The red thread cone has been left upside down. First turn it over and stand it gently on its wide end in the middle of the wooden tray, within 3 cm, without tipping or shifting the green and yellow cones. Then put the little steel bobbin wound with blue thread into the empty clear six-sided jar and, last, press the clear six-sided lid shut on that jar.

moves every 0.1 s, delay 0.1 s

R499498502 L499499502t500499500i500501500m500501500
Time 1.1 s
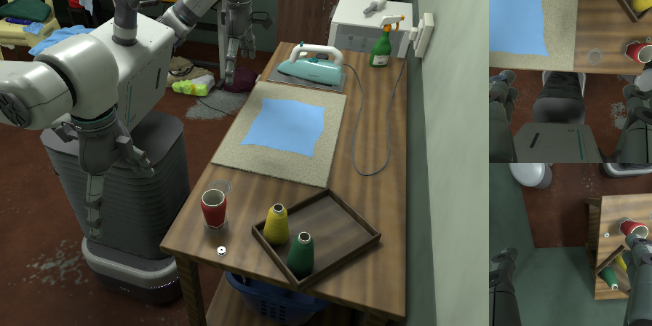C542 R449614358500600500530500595126t500425646i512574647m488574647e362576390 L497610468500600500470500405126t500575645i512426647m488426647e489572560

R501497502502499498500t500506500i500494500m500494500 L498503496500498501500t500494500i500506500m500506500
R503496503505498495500t500512500i500489500m500489500 L497510488499494503500t500488500i500512500m500512500
R505495502508497492500t500511500i500489500m500489500 L495517479499489505500t500488500i500512500m500512500
R507494502509497491500t500509499i500490499m500490499 L494521474499487507500t500490500i500511500m500511500
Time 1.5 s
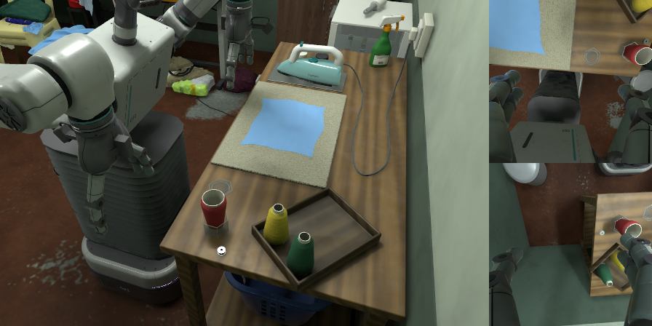C542 R450613359504600505528494596115t500434646i512565647m488565647e362578389 L496613464497600499475499403114t500566646i512435647m488435647e490573557

R508493504511496489500t500507500i500489500m500489500 L494525470499485507500t500493500i500510500m500510500
R509492505512495488500t500506500i500489500m500489500 L494527469498484508500t500495500i500504500m500504500
R509492505512495488500t500506500i500488500m500488500 L493527469498483508500t500495500i500504500m500504500
R509492505512496488500t500506500i500496500m500496500 L493526468498483508500t500501500i500503500m500503500e503517474
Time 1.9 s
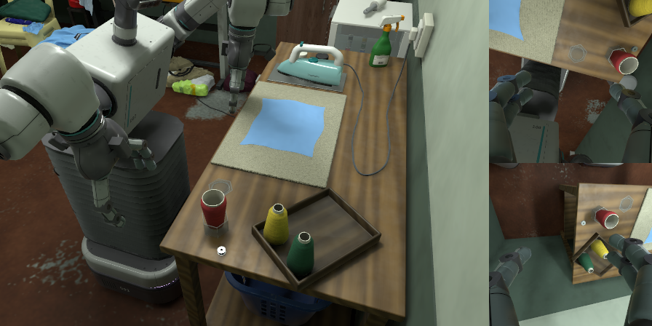C542 R454611360519596521520475595093t500442646i512553647m488553647e361584384 L494624451487599496497496400096t500557646i512445647m488445647e492579548

R509492505513496488500t500507500i500496500m500496500 L493527468498483507500t500490501i500513500m500513500e502517474
R509493504513495488500t500508500i500496500m500496500 L493527468498484507500t500499500i500501500m500501500e503520475
R510493504512495488500t500499500i500497500m500497500 L493526469498484508500t500493500i500505500m500505500e503521476
R510493505512496487500t500510500i500488499m500488499 L494527468498483508500t500502499i500495500m500495500e501521476
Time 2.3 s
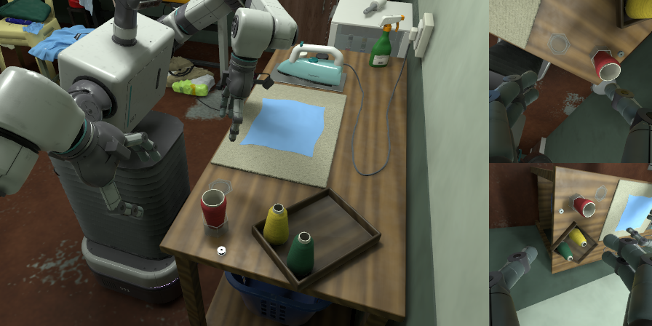C542 R459608362532586540508456589079t500451646i512547647m488547647e361593378 L491635437478597490521495402084t500552647i512451647m488451647e494585538

R509493505512496488500t500502500i500499500m500499500 L493527468498483508500
R508494504511496489500t500504500 L492527469498484508500
R507495504510496490500 L493527469497484508500
R506495504508497492500 L494524472498485507500
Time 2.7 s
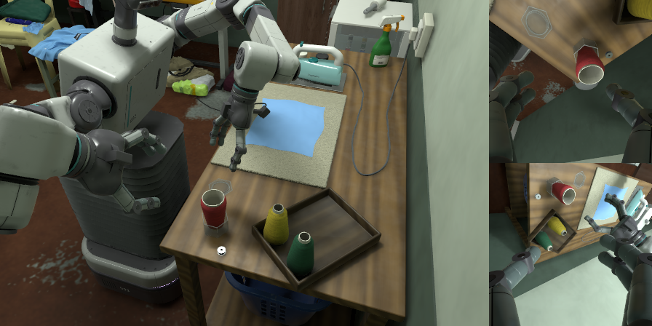C542 R463606363542572555495441581073t500454646i512544647m488544647e362602373 L489647423469593482544497410089t500554646i512448647m488448647e494594529

R504496504506498495500 L494520476498487506500
R501497503503499497500 L494517480498489505500
L496511487498492503500
L498504495
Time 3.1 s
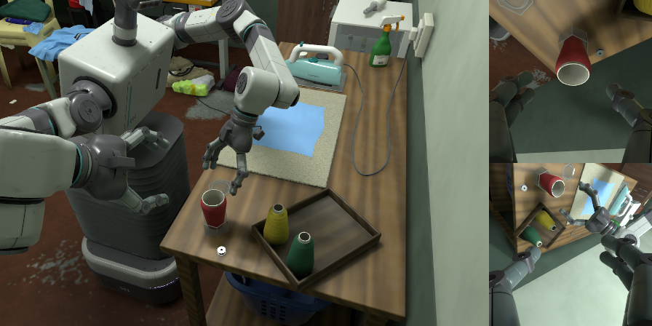C542 R465605364545565561488436576074t500454646i512545647m488545647e364607370 L487656412465590474560500420089t500554646i512448647m488448647e494602522

hold
L500499502500500500500
L499499502
hold
hold
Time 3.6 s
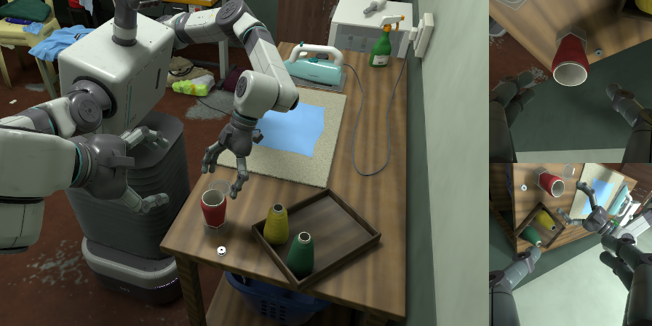C542 R465605364545565561489436576074t500454646i512545647m488545647e363608370 L486657411465590473561500421089t500554646i512448647m488448647e494603522

hold
R497497504 L499497503
L499496503
hold
hold
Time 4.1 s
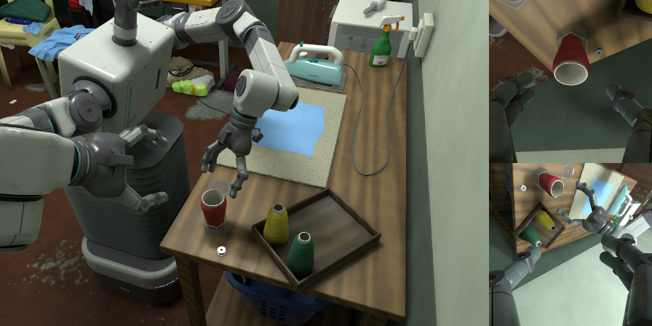C542 R465604365545565561488436576074t500454646i512545647m488545647e363608371 L486656412466590473561500421089t500554646i512448647m488448647e494602522

L499499502
Lt500496500
L497507500t500492500i500504500m500504500
L494520497t500493500
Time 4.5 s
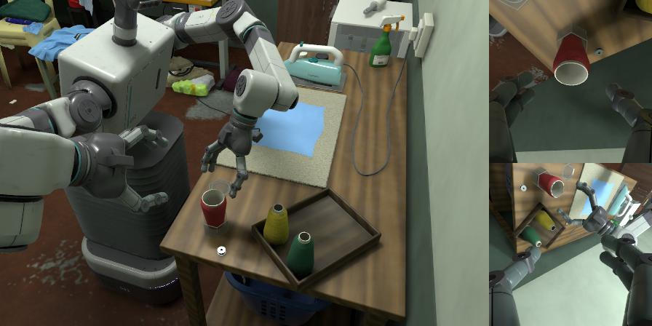C542 R465604365545565561489436576074t500454646i512545647m488545647e363608371 L486656412466590473561500421087t500552646i512448647m488448647e494602522

L491530495t500497500
L490532495i500504500m500504500
L491529496i500504500m500504500
L493522497t500499500i500504500m500504500
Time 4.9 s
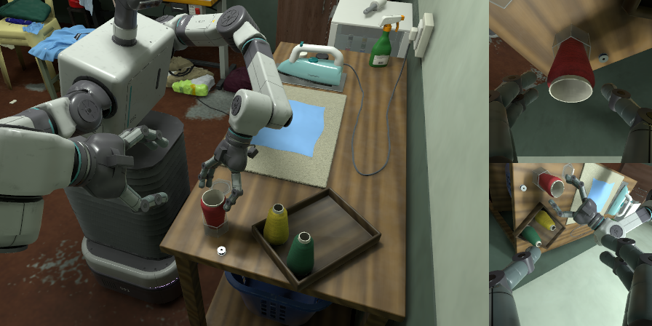C542 R465604364545565561489436576074t500454646i512545647m488545647e363608371 L483669409465590474561500421078t500547646i512452647m488452647e494607520

L496511499499500500500t500498500i500504500m500504500
Lt500497500i500504500m500504500
Lt500497500i500505500m500505500
Lt500497500i500505500m500505500
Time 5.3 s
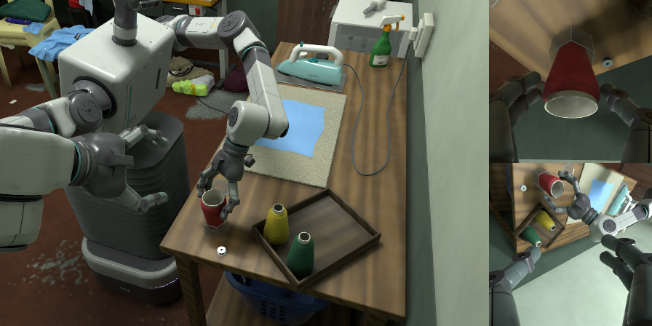C542 R465604365545565561489436576074t500454646i512545647m488545647e363608371 L482673408465590473561500421072t500545646i512457647m488457647e495610518

Lt500496500i500505500m500505500
Lt500496500i500505500m500505500
Lt500495500i500505500m500505500
Lt500495500i500505500m500505500
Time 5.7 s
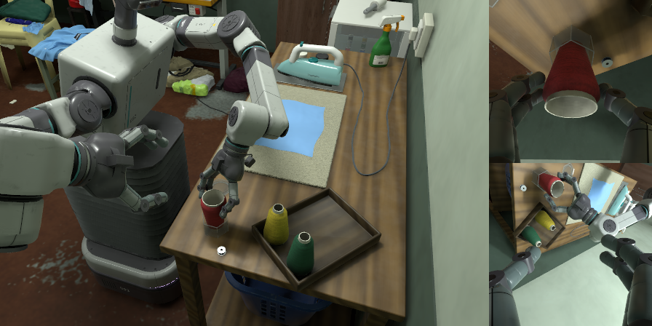C542 R465604365545565561489436576074t500454646i512545647m488545647e363608371 L482673408465590473561500421062t500541646i512462647m488462647e495610519

Lt500495500i500505500m500505500
Lt500495500i500505500m500505500
Lt500495500i500506500m500506500
Lt500500499i500502500m500506500
Lt500494499i500504499m500504499
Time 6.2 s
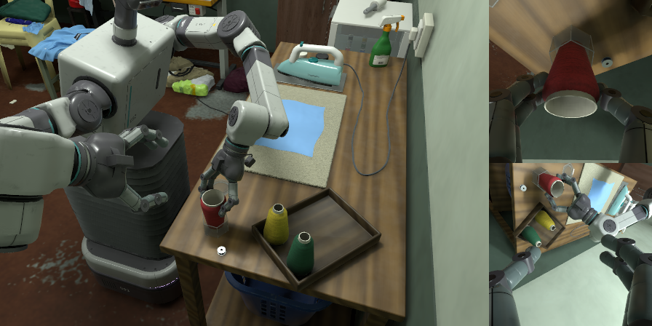C542 R465604365545565561489436576074t500454646i512545647m488545647e363608371 L482673408465590473561500421051t500536646i512468647m488468647e495610519

Lt500486497i500509498m500509498
Lt500478495i500514496m500513496
Lt500478494i500515496m500515496
L499491501i500516496m500517496
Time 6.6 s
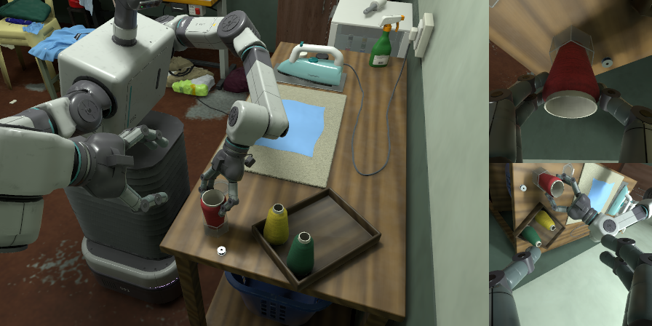C542 R465604365545565561489436576074t500454646i512545647m488545647e363608371 L482673408465590473561500421049t500535645i512469647m488469647e495610519

L499482501
L500470502e494489497
L500462502e492486498
L501457502495501501500e498486504
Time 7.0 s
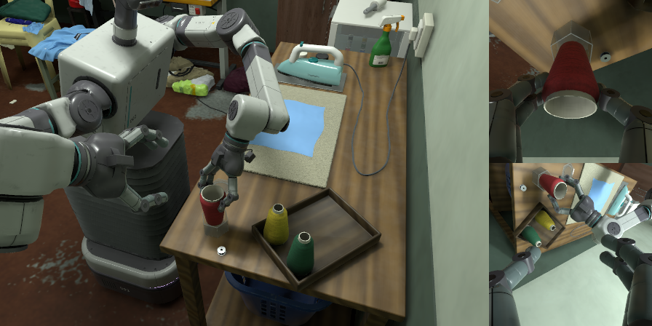C542 R465604364545565561489436576074t500454646i512545647m488545647e363608371 L482667408465590473561500421048t500534645i512469647m488469647e494607519

L502457501490502502500
R501498503502499498500 L505462502485502503500
R504497504505498495500 L505469502482502504500
R506496503508497492500 L506472501481503505500
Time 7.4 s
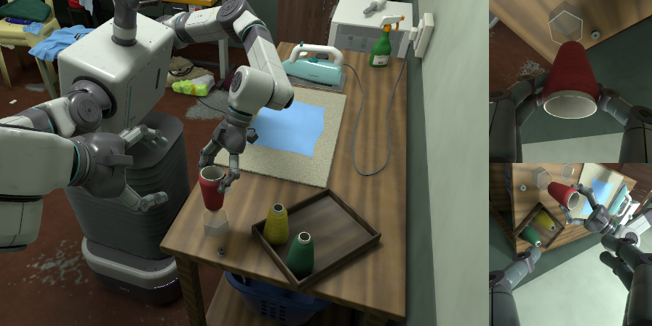C542 R465604365546564562487435575074t500454646i512545647m488545647e363608370 L483651408463585463559491420048t500534645i512469647m488469647e495602524

R508495503510497490500 L506472501481503505500
R508495504511496489500 L505473500481503504500
R509494505512496488500 L505473501481502504500
R509494506512495488500 L505473501481502504500
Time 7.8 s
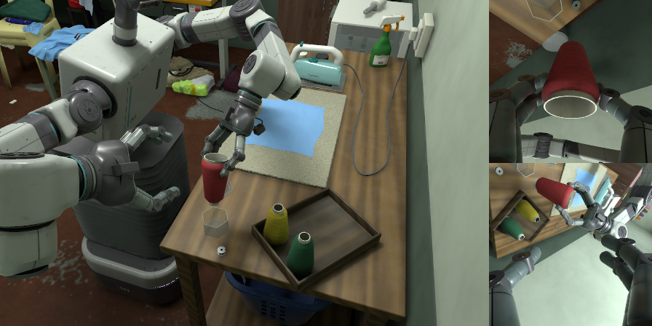C542 R469602366550548572475428565074t500454646i512545647m488545647e366616367 L485640407456570443557473423048t500534645i512469647m488469647e503606535

R509495506512495488500 L505473501481503505500
R508496505512496488500e520539491 L505473501481503505500
R509495505512496488500e524545493 L505475500482502504500
R509496505512496489500e522537496 L505475500482502504500
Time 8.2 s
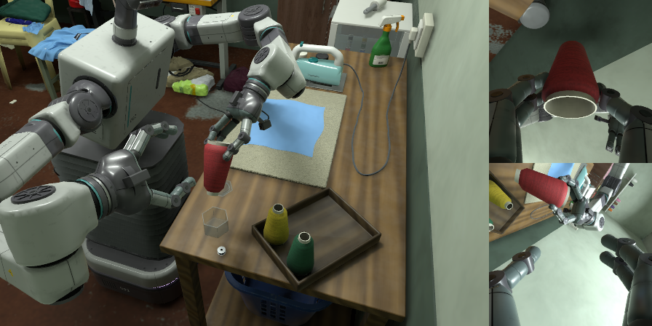C542 R474600367551527582459424550074t500454646i512545647m488545647e372629364 L488629406450550429557457430048t500534645i512469647m488469647e509614542

R509495507512495488500e519528498 L504475500482503504500
R509495507512495488500e518528500 L505472501481503504500
R508495507511496489500e520527500 L505474501481503504500
R508495506510497490500 L505474500480502505500
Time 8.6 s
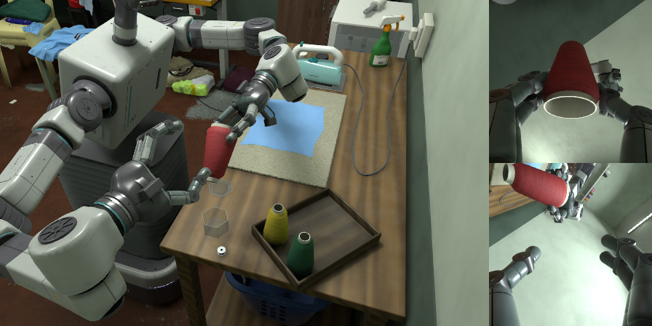C542 R478598369548504588444425534074t500454646i512545647m488545647e379641363 L490618406446528421557443441048t500534645i512469647m488469647e511624544

R506495505508497492500 L504473499480502505500
R504497504506498494500 L504473499480503504500
R500497503503499497500 L505473499481503504500
L505474500481502504500
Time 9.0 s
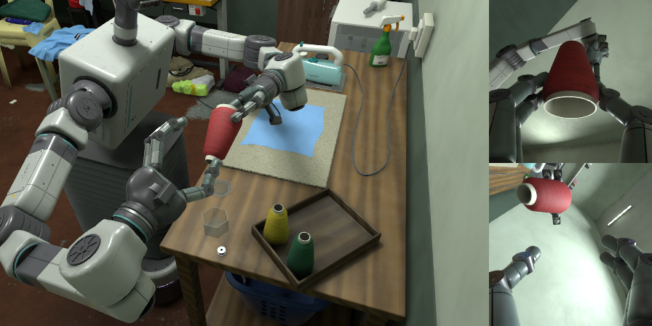C542 R481596370544488589434428523074t500454646i512545647m488545647e385649363 L492607405442502419559432456048t500534645i512469647m488469647e510637541

L503476500483502504500
R499499502 L503479500485502504500
L503482500487502503500
L502488500491501502500
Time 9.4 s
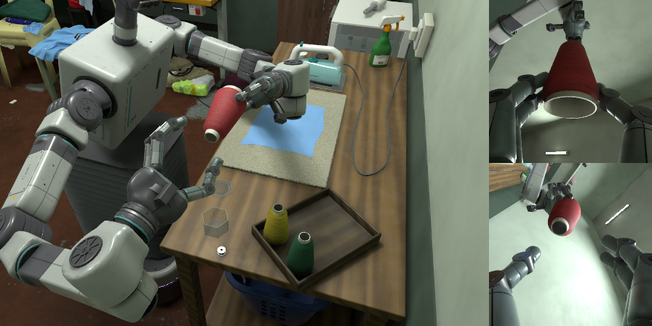C542 R481596370543487589434429522074t500454646i512545647m488545647e385649363 L495597404440480423561426471048t500534645i512469647m488469647e507646534

L500493501
hold
hold
hold
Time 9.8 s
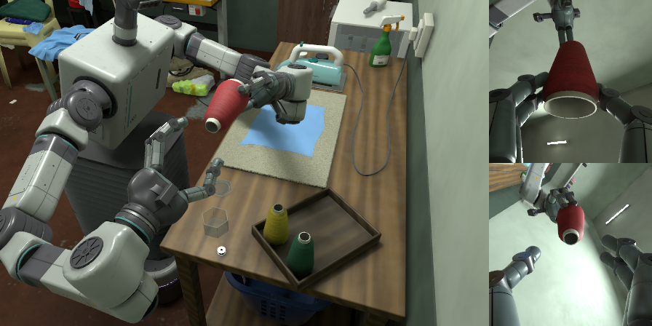C542 R481596370543487589434429522074t500454646i512545647m488545647e386649363 L495594404439473425562425476048t500534645i512469647m488469647e505648531

R504498514t500503500i500495500m500495500
R509497526
R512495534
R512495535500499500500t500504500i500495500m500495500
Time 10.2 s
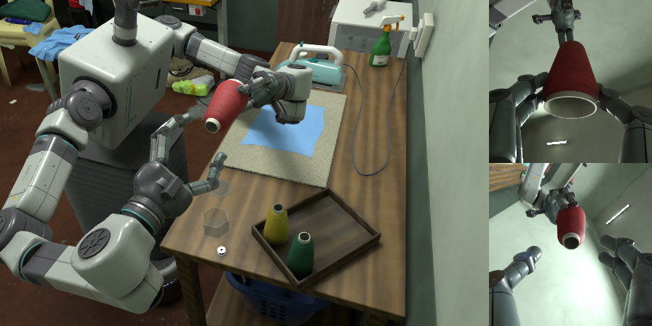C542 R484596375543487589434429522069t500456646i512542647m488542647e386650364 L495594404439473425562425476048t500534645i512469647m488469647e505648531

R511496530t500504500i500495500m500495500
R508497523t500504500i500495500m500495500
R504497513t500505500i500495500m500495500
R500498506t500505500i500495500m500495500
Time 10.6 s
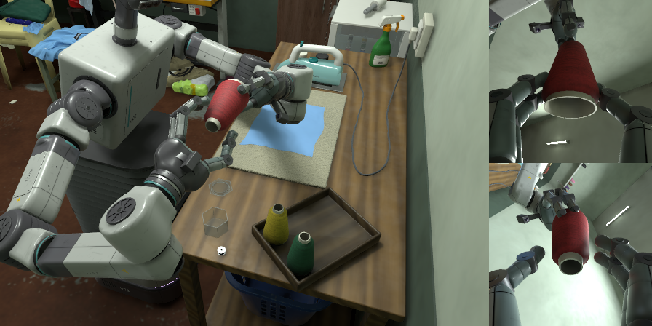C542 R488595386542487590433428521060t500460646i512537647m488537647e388652364 L495594404439473425562425476048t500534645i512469647m488469647e505648531

Rt500505500i500495500m500495500
Rt500506500i500495500m500495500
Rt500506500i500495500m500495500
Rt500506500i500494500m500494500
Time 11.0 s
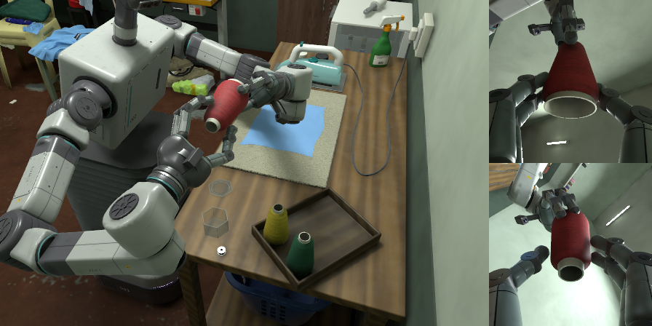C542 R489594388543487589433428521049t500466646i512531647m488531647e388652364 L495594404439473425562425476048t500534645i512469647m488469647e505648531

Rt500506500i500494500m500494500
Rt500506500i500494500m500494500
Rt500504499i500497499m500497499
Rt500512496i500492497m500492497
Rt500519493i500487495m500487495
Rt500521492i500485495m500484495
Rt500520493i500485496
